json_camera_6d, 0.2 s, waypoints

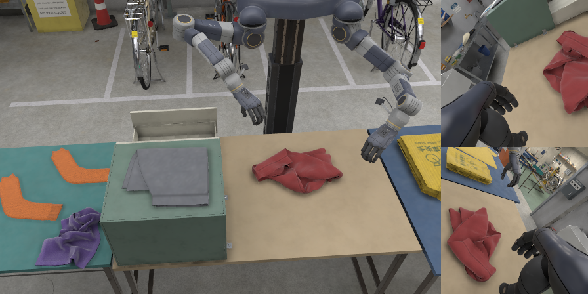R 133 -125 1642, 9 74 67, 79 35 -50, 60, tips 15 9 124, 21 84 125, 4 85 125, -12 85 121, -28 87 109. L 601 25 1574, 2 70 71, 84 -40 38, 44, tips 15 -17 124, 21 -77 125, 4 -77 125, -13 -77 122, -27 -79 110. Base. Camera 2181, -2 -70 -71
{"right": {"position": [0.133, -0.125, 1.642], "rotation": [0.602, -0.575, 0.554, 0.793, 0.352, -0.497], "gripper": 0.060, "thumb": [0.015, 0.009, 0.124], "index": [0.021, 0.084, 0.125], "middle": [0.004, 0.085, 0.125], "ring": [-0.012, 0.085, 0.121], "little": [-0.028, 0.087, 0.109]}, "left": {"position": [0.601, 0.025, 1.574], "rotation": [-0.548, -0.588, 0.595, 0.836, -0.399, 0.377], "gripper": 0.044, "thumb": [0.015, -0.017, 0.124], "index": [0.021, -0.077, 0.125], "middle": [0.004, -0.077, 0.125], "ring": [-0.013, -0.077, 0.122], "little": [-0.027, -0.079, 0.110]}, "base": [0.000, 0.000, 0.000]}

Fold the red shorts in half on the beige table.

{"right": {"position": [0.144, -0.122, 1.651], "rotation": [0.568, -0.586, 0.577, 0.821, 0.354, -0.448], "gripper": 0.052, "thumb": [0.015, 0.014, 0.124], "index": [0.021, 0.082, 0.125], "middle": [0.004, 0.083, 0.125], "ring": [-0.012, 0.083, 0.121], "little": [-0.028, 0.085, 0.109]}, "left": {"position": [0.595, 0.027, 1.578], "rotation": [-0.533, -0.596, 0.601, 0.846, -0.389, 0.365], "gripper": 0.044, "thumb": [0.015, -0.018, 0.124], "index": [0.021, -0.076, 0.125], "middle": [0.004, -0.076, 0.125], "ring": [-0.012, -0.077, 0.122], "little": [-0.028, -0.079, 0.110]}, "base": [0.000, 0.000, 0.000]}
